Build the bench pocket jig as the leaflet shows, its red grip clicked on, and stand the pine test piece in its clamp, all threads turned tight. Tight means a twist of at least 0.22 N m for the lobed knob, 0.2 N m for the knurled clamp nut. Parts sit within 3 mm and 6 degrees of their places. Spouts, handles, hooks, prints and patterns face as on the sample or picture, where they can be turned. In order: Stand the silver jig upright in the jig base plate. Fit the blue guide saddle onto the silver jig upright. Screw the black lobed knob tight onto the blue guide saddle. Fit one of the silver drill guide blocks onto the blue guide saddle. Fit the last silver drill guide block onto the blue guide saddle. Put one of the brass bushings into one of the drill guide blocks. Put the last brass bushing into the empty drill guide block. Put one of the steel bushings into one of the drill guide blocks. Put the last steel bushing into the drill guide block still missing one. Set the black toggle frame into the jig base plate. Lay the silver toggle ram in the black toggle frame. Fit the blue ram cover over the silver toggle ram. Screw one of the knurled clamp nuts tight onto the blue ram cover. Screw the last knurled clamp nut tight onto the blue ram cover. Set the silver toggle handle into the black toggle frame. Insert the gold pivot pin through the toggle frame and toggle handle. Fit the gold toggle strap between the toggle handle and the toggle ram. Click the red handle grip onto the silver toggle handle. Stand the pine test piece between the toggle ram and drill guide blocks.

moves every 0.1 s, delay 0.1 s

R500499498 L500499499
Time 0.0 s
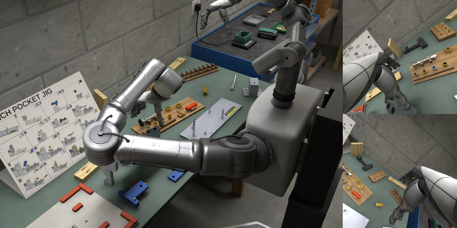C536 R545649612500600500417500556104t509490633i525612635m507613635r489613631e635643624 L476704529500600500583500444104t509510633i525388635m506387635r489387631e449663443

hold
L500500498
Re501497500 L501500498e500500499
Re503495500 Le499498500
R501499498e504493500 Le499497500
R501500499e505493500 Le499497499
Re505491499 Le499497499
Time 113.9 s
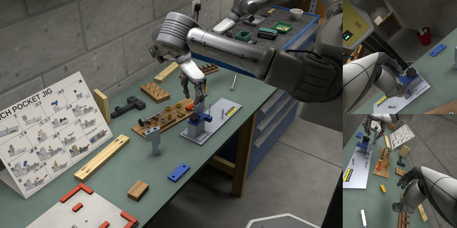C536 R556685637500600500407500464052t513517634i525585636m507585635r489544571e664614645 L516695546500600499430501571034t515474634i526424636m506425635r489457572e503604495

L463500461500516500500
L463500461500516500500e494493482
L463501462500516501500
L463501462499516501500
L463502463499516501500
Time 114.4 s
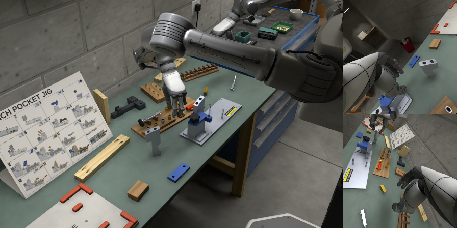C536 R556685637500600500407500464052t513517634i525585636m507585635r489544571e664614645 L497695527501600500453500588034t515474634i526424636m506425635r489457572e499599483

L465503464500515501500
L470503469500513501500
L479502477500510501500
L487500486499506501500
L495500494
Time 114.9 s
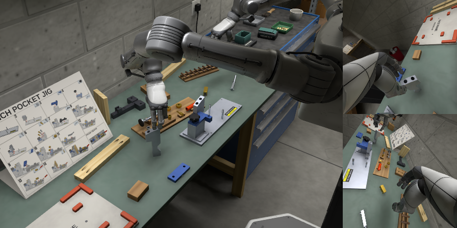C536 R556685637500600500407500464052t513517634i525585636m507585635r489544571e664614645 L482697512500600500475500597034t515474634i526424636m506425635r489457572e496598472

hold
L501499499500500500500
hold
hold
hold
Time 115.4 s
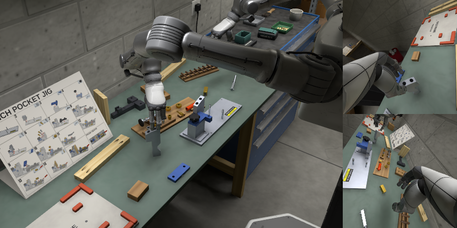C536 R556685637500600500407500464052t513517634i525585636m507585635r489544571e664614645 L481697511500600500475500597034t515474634i526424636m506425635r489457572e496597472

hold
L501500500
hold
L501500499
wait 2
L500506498
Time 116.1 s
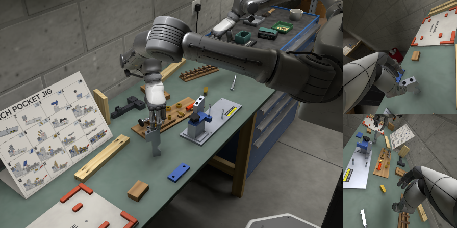C536 R556685637500600500407500464052t513517634i525585636m507585635r489544571e664614645 L481697512500600499475500597034t515474634i526424636m506425635r489457572e496598472

L501512498501500500500
L501518498
L501519499
L500517499
L500514499
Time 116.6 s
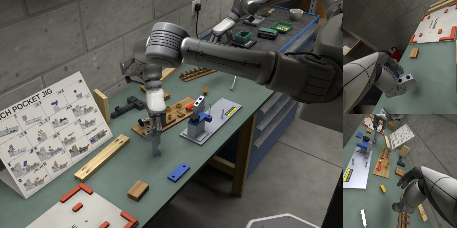C536 R556685637500600500407500464052t513517634i525585636m507585635r489544571e664614645 L481704512500600500476500597034t515474634i526424636m506425635r489457572e496602473

L501508498
hold
hold
hold
Li500502500m500502500
Lt501496501i500506500m500505500
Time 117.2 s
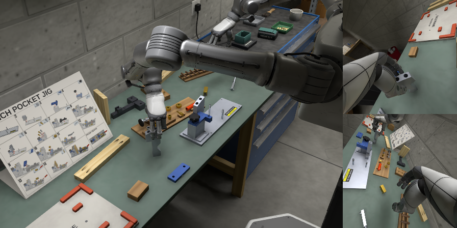C536 R556685637500600500407500464052t513517634i525585636m507585635r489544571e664614645 L481707511500600500475500597034t515474634i526424636m506425635r489457572e495605474

hold
Lt501496500i500506500m500505500
Lt501495500i500506500m500505500
Lt501495500i500506500m500505500
Li500506500m500505500
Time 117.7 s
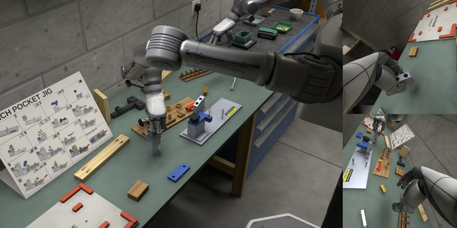C536 R556685637500600500407500464052t513517634i525585636m507585635r489544571e664614645 L481707511500600500475500597021t515469634i526432636m506432635r489457572e495605474

Lt500501500i499501500m500502500
Lt501492497i499504498m500503498r500499499
Lt502483495i498507497m500505497r500500497
L500498499t502478493i498510496m500508496r500500497
L500492499t502480494r500500497e502494505
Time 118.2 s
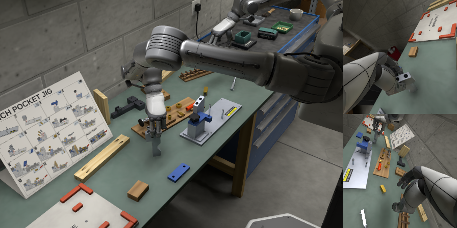C536 R556685637500600500407500464052t513517634i525585636m507585635r489544571e664614645 L481708511500600500475500597015t516467634i525435635m507435635r489457570e495605474

L501486499t502481494r500500497e502491502
L501482499t501481494r500500497
L501482498t501481494r500500497
L500487498t501481494r500499497
Lt501481494r500499497
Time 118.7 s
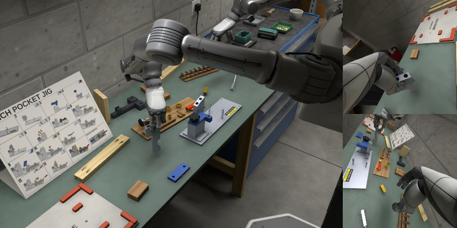C536 R556685637500600500407500464052t513517634i525585636m507585635r489544571e664614645 L481701511500600500475500597015t516466634i525435635m507435635r489456565e496600473

Lt501481494r500499497
Lt501481494
L502498499t501481494r500499498
L505491501500499500500t501481494
L509482504500497500500t501481494i499510497r500498499
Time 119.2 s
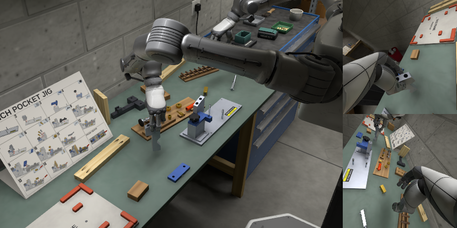C536 R556685637500600500407500464052t513517634i525585636m507585635r489544571e664614645 L481700511500600500475500597015t516466634i525435635m507435635r489455561e496599473

L516470509500494500500t501481494
L522460513500492500500t501481494
L526455514500491500500t501481494
L528456515500490500500t501481494
L532460519500490499500t501481493m499509496e508481509
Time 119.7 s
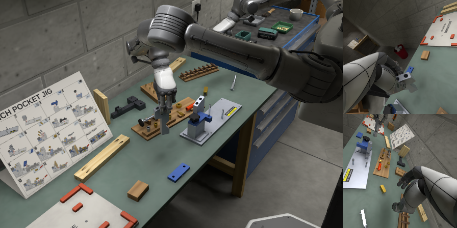C536 R556685637500600500407500464052t513517634i525585636m507585635r489544571e664614645 L491682518499600500463500593015t516466634i526435636m507435635r489453560e498590472

L536466521500490499500t501481493e509483514
L540474525500490499500t501481494e509488517
L543481526500490500500t501481494e508494520
L545488528500490500500t501481494e508498523
L547494528501490499500t501481494e508501525
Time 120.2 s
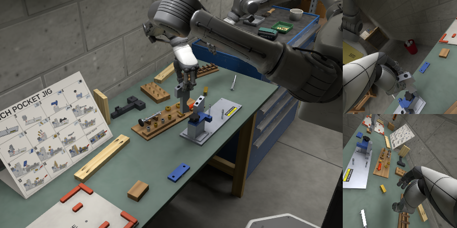C536 R556685637500600500407500464052t513517634i525585636m507585635r489544571e664614645 L511668531499600500447500585015t516466634i526435636m506435635r489453560e503582478

L547500528501489499500t501481494e508504527
L546506527501489499500t501481494e508507528
L543516525501488499500t501481494
L537527522501488499500t501481494
L525539514500488499500t501481494
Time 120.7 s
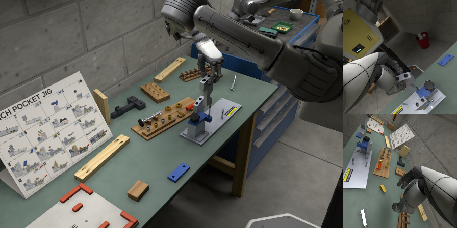C536 R556685637500600500407500464052t513517634i525585636m507585635r489544571e664614645 L534672545499600499432500573015t516466634i526435636m506435635r489453560e507583491

L513548507501489499500t500481494
L505550501501490499500t500481494
L501545498501492500500t500481494
L498534496501495500500t500481494
L497521494501497500500t500481494
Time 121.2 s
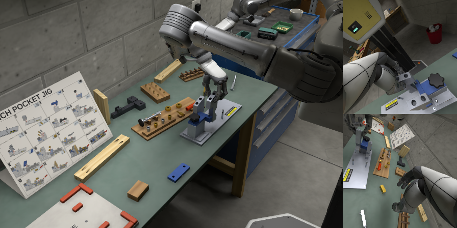C536 R556685637500600500407500464052t513517634i525585636m507585635r489544571e664614645 L539696548500600499420501560015t516466634i526435636m506435635r489453560e506599498

L498509495t500481494e499506500
Lt500481494
Lt500481494
Lt500481494
L500500498t500481494
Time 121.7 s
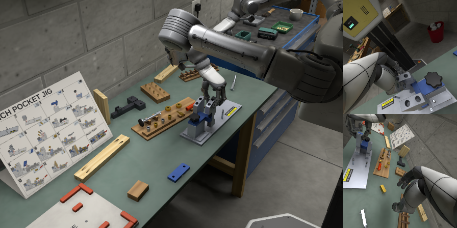C536 R556685637500600500407500464052t513517634i525585636m507585635r489544571e664614645 L538700547500600499419500559015t516466634i526435636m506435635r489453560e505602497

L500502498500499500500t500481494
L501505498500498501500t500481494
L501507499t500481494
L501507499t500481494
L500506499500500500500t500481494
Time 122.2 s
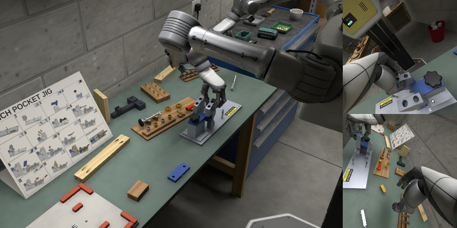C536 R556685637500600500407500464052t513517634i525585636m507585635r489544571e664614645 L538703547499600499418500557015t516466634i526435636m506435635r489453560e505604498

L501505498t500481494
L501502498t500481494
Lt500481494
Lt500481494
Lt500481494
L500500498t500486496i498508498m500506498
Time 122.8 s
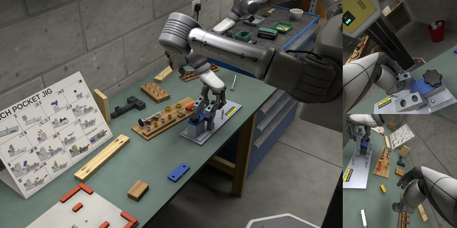C536 R556685637500600500407500464052t513517634i525585636m507585635r489544571e664614645 L538704547499600499418500557015t516466634i526435636m506435635r489453560e505605498

Lt500495499i499503499m500502499
Lt500501500i500499500m500499500
hold
Li500499500m500499500
Lt500500499i500499500m500499500
Lt500502500i500497500m500497500
Lt499505500i500494500m500495500r500501503
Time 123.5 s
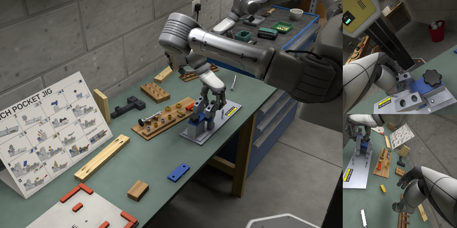C536 R556685637500600500407500464052t513517634i525585636m507585635r489544571e664614645 L538705547499600499418500557019t515469634i526433636m506433635r489453560e505605498

Lr500503506
Lt500502500r500503507
Lt500499500m500499500r500502507
hold
Lr500500503
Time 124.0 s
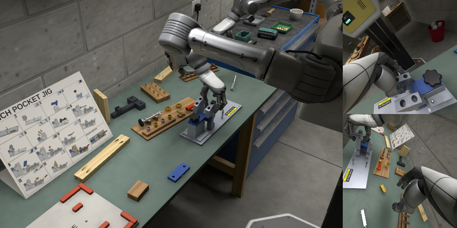C536 R556685637500600500407500464052t513517634i525585636m507585635r489544571e664614645 L538705547499600499418500557028t515472634i526428636m506428635r489457569e505605498

L500493499
L501485499r500500501
L501474499
L501467498
L500470498
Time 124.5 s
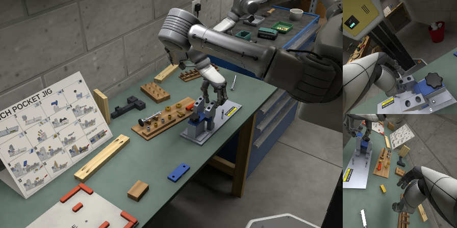C536 R556685637500600500407500464052t513517634i525585636m507585635r489544571e664614645 L538697547499600499418500557028t515471634i526427636m506428635r489457571e505602497

L500479498
L500489499
hold
hold
hold
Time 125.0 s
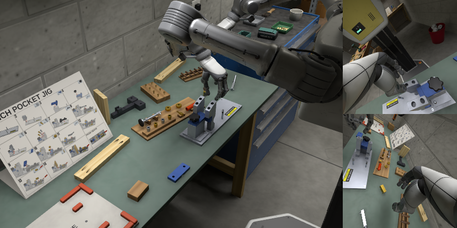C536 R556685637500600500407500464052t513517634i525585636m507585635r489544571e664614645 L538690547499600499418500558028t515471634i526427636m506428635r489457571e505596495

hold
Lt499504501i499494501m500504498
Lt497516502i497481502m499517485
Lt495528501i494469501m499523467
Lt495532498i493469497m500518456
Lt497523497i494481496m501507464
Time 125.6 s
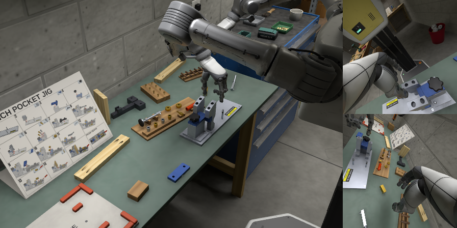C536 R556685637500600500407500464052t513517634i525585636m507585635r489544571e664614645 L538690547499600499418500557052t511493636i521400638m505450609r489457571e505596495

Li496492497m501502483
Lm501501494
Lm500500497
L499499498500499500500t500498500i500501500
L495499499500495500500t501494501i500503500
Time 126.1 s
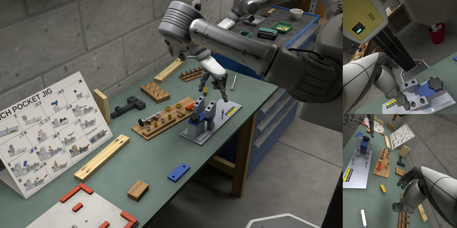C536 R556685637500600500407500464052t513517634i525585636m507585635r489544571e664614645 L538690547499600499418500557071t509510633i516392635m507453581r489457571e505596495

L488500499500489500500t501491501i500506500
L478500499500481500500t502490500i500505499
L469500498501473500500t502490500i500502498e488504475
L464501498501468500500t502491500i500502498
L463504499501466500500t502491500i500503499
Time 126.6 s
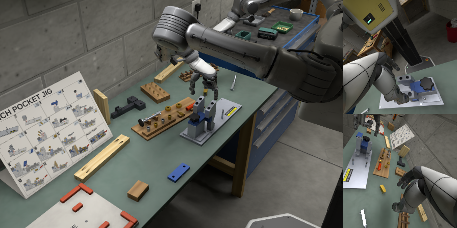C536 R556685637500600500407500464052t513517634i525585636m507585635r489544571e664614645 L530690548500600499406500534053t511497634i516402636m506453580r489457571e501597487

L463507500501466500500t502490500i500507500
L464509500501466501500t502490500i500510500
L465511500501466501500t502490500i500511500
L466514499501466500500t502491500i500511500
L466517499501465500500t501492500i500510500
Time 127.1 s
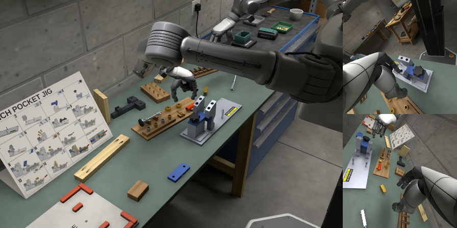C536 R556685637500600500407500464052t513517634i525585636m507585635r489544571e664614645 L508695548500600499406500467031t513480634i516415636m506453580r489457571e496601472

L468519499501465501500t501493500i500510500
L470522499501466501500t501494500i500506500
L473524499501466501500t500498500i499506500e497513486
L474526499501465501500t500501500i500501500
L476527500501466501500t500496499i500507498m500500499
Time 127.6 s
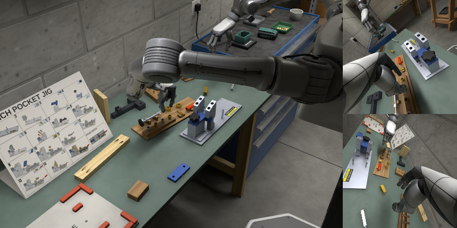C536 R556685637500600500407500464052t513517634i525585636m507585635r489544571e664614645 L492706548501600499443500418016t515472634i516426636m506453580r489457571e493608461

L478527500501468501500t500499500i500502500m501500500
L481525500501471501500t500498500i500503500m501500500
L486518500501478501500t500491498i501509498m500500498r500500498
L492512500501486501500t500500501i500499500m499500500r500500501
L497505500r500500501
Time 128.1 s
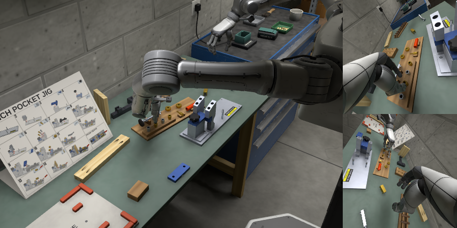C536 R556685637500600500407500464052t513517634i525585636m507585635r489544571e664614645 L481719548501600500490500400006t516466633i517434634m507453579r489457570e492614457

L500501499501498501500t499504501m500500502
hold
hold
L501505500499500500500
L502511500
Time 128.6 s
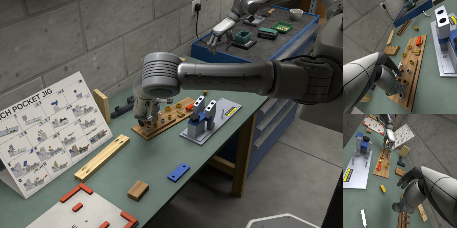C536 R556685637500600500407500464052t513517634i525585636m507585635r489544571e664614645 L481720548500600500494500400013t515470634i517428635m507453581r489457572e492616457

L502514500
L501513499
hold
hold
L500499499
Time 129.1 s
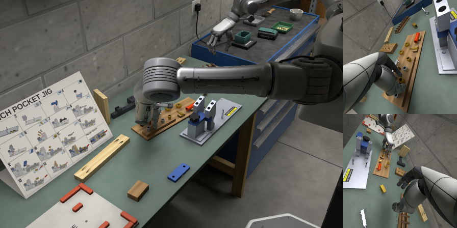C536 R556685637500600500407500464052t513517634i525585636m507585635r489544571e664614645 L481726549500600499494499400013t515470634i517428635m507453581r489457572e492620458

hold
L501499499t500498500i499502500
Lt501495500i500505500
Lt501495500i500505500
Lt501495500i501506500
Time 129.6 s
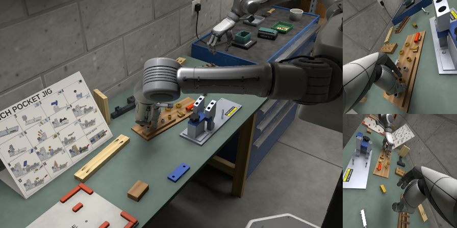C536 R556685637500600500407500464052t513517634i525585636m507585635r489544571e664614645 L481726549500600499494499400010t515468634i516430636m507453580r489457572e492620458

Lt501496500i501505500
Lt501496500i501505500
Lt500495498i500506498m500500499r500500499
Lt501484495i502516494m500500497r500500497
Lt503475490i505525489m500500496
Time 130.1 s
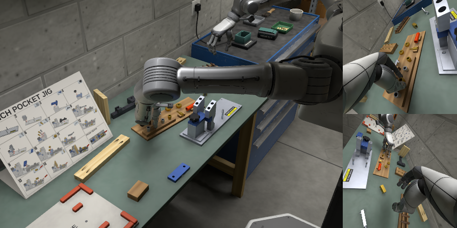C536 R556685637500600500407500464052t513517634i525585636m507585635r489544571e664614645 L481726549500600499494499400003t516464634i517436636m507453580r489457571e492620458

Lt503472488i505526488r500500497
L500498499t503472488i505527488m500500497r500500497
L500493499t503473489m500500497r500500497
L501487499t503473489m500500497r500500497
L501484499t503473489m500500497r500499497
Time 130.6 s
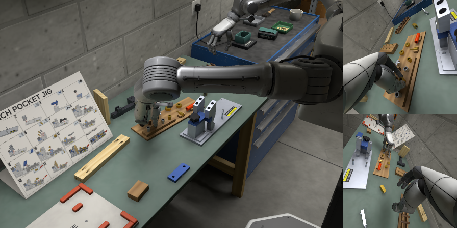C536 R556685637500600500407500464052t513517634i525585636m507585635r489544571e664614645 L481725549500600499494500400001t517462634i518436636m507453575r489457566e492620458

L501485499t503473489m500500497r500499497
L501490499t503473489m500500497r500499497
L501496499t503473489m500500497
Lt503473489m500500497r500499498
Lt503473489m500499498
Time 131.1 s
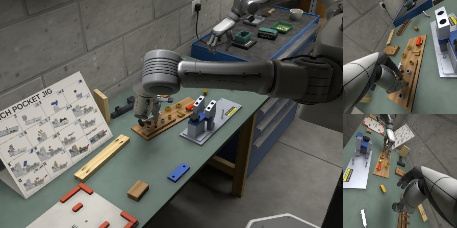C536 R556685637500600500407500464052t513517634i525585636m507585635r489544571e664614645 L481719549500600499494500400001t517462634i518437636m507453570r489455562e492615458

L501498499t503473489m500499498r500498499
L505492498501498499500t503473489m500499499
L509485498503496498500t504473489
L515474497506493496500t504473489
L522467496508490494500t504473489
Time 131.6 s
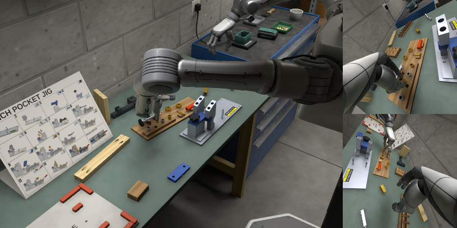C536 R556685637500600500407500464052t513517634i525585636m507585635r489544571e664614645 L484715549502600502498502400002t517462634i518437636m507452568r489453560e492613456

L527465496509488493500t504473489
L531468497509487493500t504473489
L536473497509488492500t504473489
L539478497509488491500t504473489
L538483497508489492500t504473489
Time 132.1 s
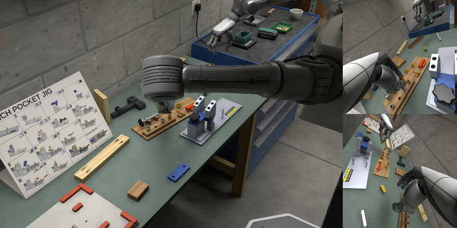C536 R556685637500600500407500464052t513517634i525585636m507585635r489544571e664614645 L500699548512597520521517404002t517462634i518437636m507451568r489453560e493609440

L536488497507491492500t504473489
L535491497506492492500t504473489e501518488
L533493498506492493500t504473489e501517494
L526497499505494495500e499517496
L517501500503496496500e499516500
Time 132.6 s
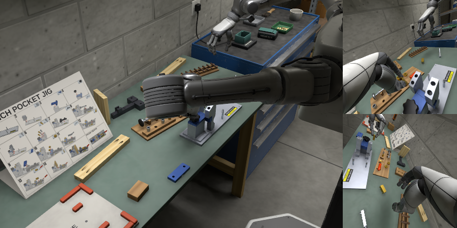C536 R556685637500600500407500464052t513517634i525585636m507585635r489544571e664614645 L518693548520592533539524411002t517462634i518437636m507451568r489453560e494617432

L508501500e499510502
hold
hold
L501500499
hold
L501499499
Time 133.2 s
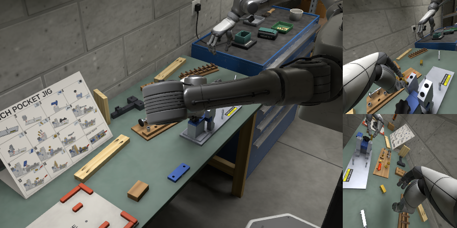C536 R556685637500600500407500464052t513517634i525585636m507585635r489544571e664614645 L521694548522591535542524412002t517462634i518437636m507451568r489453560e494621431

L501500500
L502503500
L502506501
L502506501
L502504501
hold
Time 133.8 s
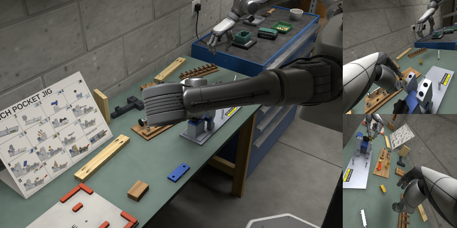C536 R556685637500600500407500464052t513517634i525585636m507585635r489544571e664614645 L522696549522591535542524412002t517462634i518437636m507451568r489453560e494623432

L501501499
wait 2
L501503500
L502505501
L503507501
L503507502
